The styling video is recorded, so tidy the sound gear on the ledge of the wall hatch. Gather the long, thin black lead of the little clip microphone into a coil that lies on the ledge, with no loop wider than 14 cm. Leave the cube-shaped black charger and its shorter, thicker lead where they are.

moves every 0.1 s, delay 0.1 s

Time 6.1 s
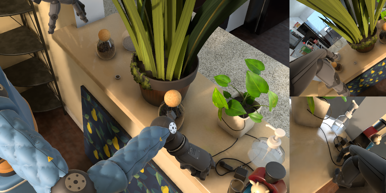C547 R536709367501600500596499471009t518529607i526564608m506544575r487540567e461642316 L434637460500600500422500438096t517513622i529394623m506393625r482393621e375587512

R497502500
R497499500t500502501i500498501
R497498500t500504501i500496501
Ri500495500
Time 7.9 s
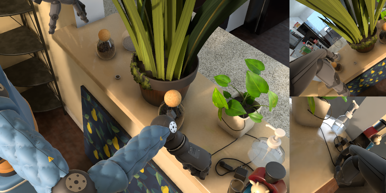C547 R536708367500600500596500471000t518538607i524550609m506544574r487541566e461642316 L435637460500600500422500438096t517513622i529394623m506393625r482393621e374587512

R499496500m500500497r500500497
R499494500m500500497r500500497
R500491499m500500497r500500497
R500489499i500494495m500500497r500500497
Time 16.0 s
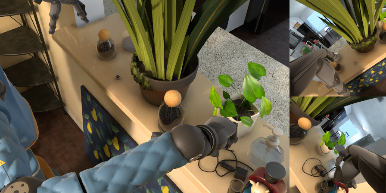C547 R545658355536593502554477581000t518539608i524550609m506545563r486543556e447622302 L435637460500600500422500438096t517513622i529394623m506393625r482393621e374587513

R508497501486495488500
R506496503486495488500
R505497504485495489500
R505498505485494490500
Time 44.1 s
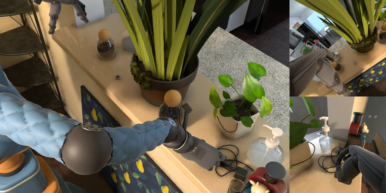C547 R550701375538585536572496431000t517540607i524550609m506544565r487541558e470617329 L435637460500600500422500438096t517513622i529394623m506393625r482393621e374587512

R502499504484505506500r500501499
R502500504486502507500r500501499
R502501505491497507500r500501499
R502502504497492508500
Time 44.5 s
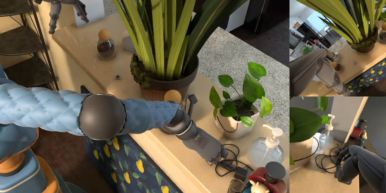C547 R552702377530595511570486429000t517540607i524550609m506545563r487542557e476612345 L435637460500600500422500438096t517513622i529394623m506393625r482393621e375587512

R502504503501489509500e500500501
R502504502503486509500e500498501
R502503503504484508500e499496500
R501502503503484507500
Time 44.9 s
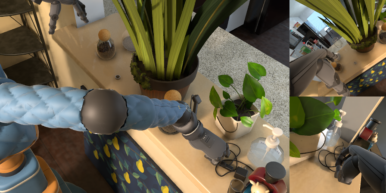C547 R553705378516597515581496441000t517540607i524550609m506545563r486543556e476612345 L435637460500600500421500438096t517513622i529394623m506393625r482393621e374587512

R498501501500483505500
R496500499497483502500
R495498499496483499500
R493498499495483497500
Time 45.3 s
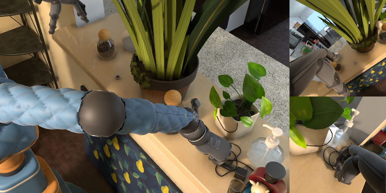C547 R553706379504598518593503463000t517540607i524550609m506545563r486543556e475611343 L435637460500600500422500438096t517513622i529394623m506393625r482393621e374587512

R492498498494483496500
R491498496494484496500
R491497497493484496500
R490498497492485496500
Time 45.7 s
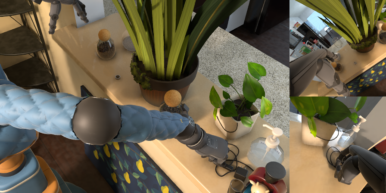C547 R550706377506599511599496488000t517540607i524550609m506545563r486543556e473611338 L435637460500600500421500438096t517513622i529394623m506393625r482393621e374587512

R490498498491486496500
R490499498490487496500
R490500499488488495500
R490500501487489495500
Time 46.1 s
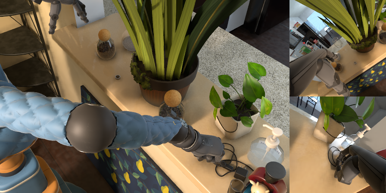C547 R547706376511599499599490511000t517540607i524550609m506545563r486543556e471611334 L435637460500600500421500438096t517513622i529394623m506393625r482393621e374587512

R490500502486490495500
R491501502485491494500
R493502502488494496500
hold
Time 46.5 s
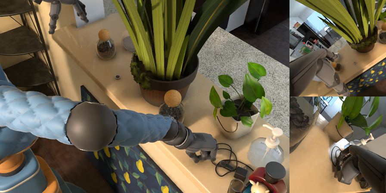C547 R544707376520596480595486529000t517540607i524550609m506545563r486543556e472610335 L435637460500600500422500438096t517513622i529394623m506393625r482393621e374587512

R497499500
R498498500500500499500
hold
R498498500500500500500
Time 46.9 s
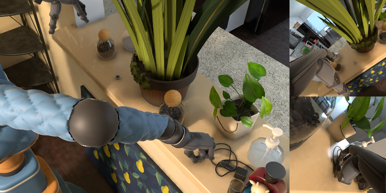C547 R543707376523594476594486532000t517540607i524550609m506545563r486543556e472610336 L435637460500600500422500438096t517513622i529394623m506393625r482393621e374587512

Rt501504498i500496497m500500501r500500501
Rt501495500i501506499m500499505r500499504
Rt500486501i501516500m500500506r500497507
Rt501482502i502519500m500499508r500499506
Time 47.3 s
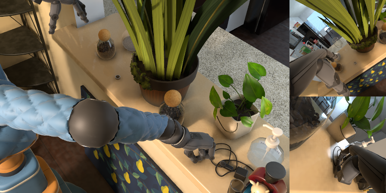C547 R543707376522595476594486532000t517538607i525554609m506544567r487542559e472610336 L435637460500600500421500438096t517513622i529394623m506393625r482393621e374587512

Rm500499507r500500506
Rr500500504
Rt500496499m500500502
hold
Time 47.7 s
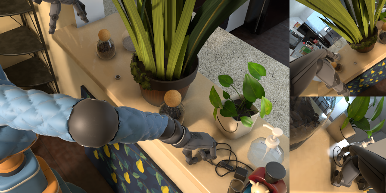C547 R543707376522595476594486532017t517523608i526571609m506543574r487541566e472610336 L435637460500600500422500438096t517513622i529394623m506393625r482393621e374587512

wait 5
R498499499
Rt500500501
hold
hold
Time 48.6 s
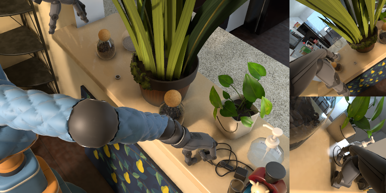C547 R543707376522595476594486532019t517521608i526571609m506543575r487540566e472610336 L435637460500600500422500438096t517513622i529394623m506393625r482393621e374587512

hold
R498495500t500501500
R498490499
R498486499
R498483499e497488501
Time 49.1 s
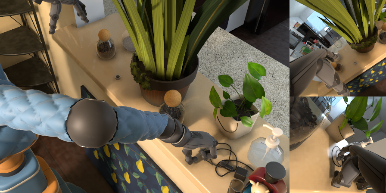C547 R543705375522595476594486532018t517522608i526571609m506543575r487540566e472609336 L435637460500600500421500438096t517513622i529394623m506393625r482393621e374587512

R498479499
R497476499
R495473497
R493471493501500501500
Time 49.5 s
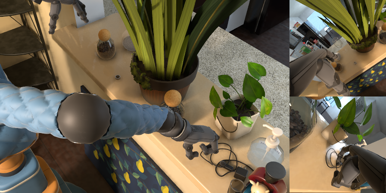C547 R542696375522595476594486532018t517522608i526571609m506543575r487540566e469604334 L435637460500600500421500438096t517513622i529394623m506393625r482393621e374587512

R489470490502501502500
R485469486503501503500e481476488
R480470482504501504500e477472488
R476472479505501505500
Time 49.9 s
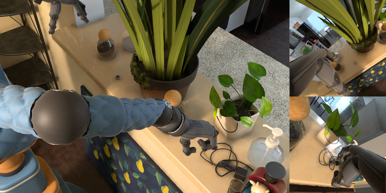C547 R538684370519596480594488531018t517522608i526571609m506544575r487540566e462595328 L435637460500600500421500438096t517513622i529394623m506393625r482393621e374587512

R473475477506502506500
R473479477506502507500
R483487485504501505500
R493494495
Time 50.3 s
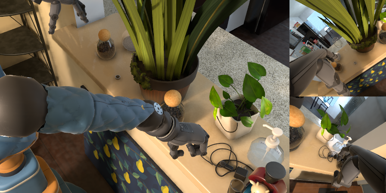C547 R527674360511599489596493528018t517522608i526571609m506544575r487540566e449582322 L435637460500600500422500438096t517513622i529394623m506393625r482393621e374587512

L499499501
hold
hold
hold
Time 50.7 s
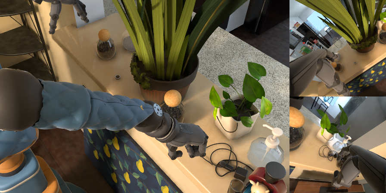C547 R527674360510599489596494528018t517522608i526571609m506544575r487540566e448580323 L435637460500600500421500438096t517513622i529394623m506393625r482393621e374588512

hold
hold
hold
hold
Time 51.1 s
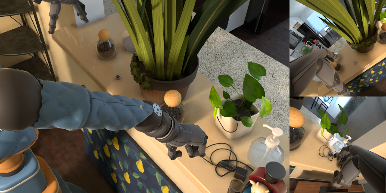C547 R527674360510599489596494528018t517522608i526571609m506544575r487540566e448580323 L435637460500600500421500438096t517513622i529394623m506393625r482393621e374587512

hold
hold
hold
hold
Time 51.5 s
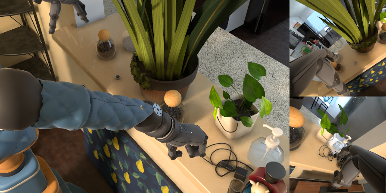C547 R527674360510599489596494528018t517522608i526571609m506544575r487540566e448580323 L435637460500600500421500438096t517513622i529394623m506393625r482393621e374587512

hold
hold
hold
hold
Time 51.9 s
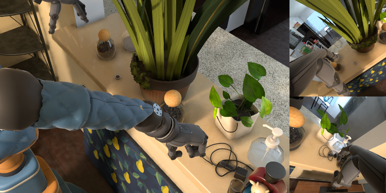C547 R527674360510599489596494528018t517522608i526571609m506544575r487540566e448580323 L435637460500600500421500438096t517513622i529394623m506393625r482393621e374587512

done
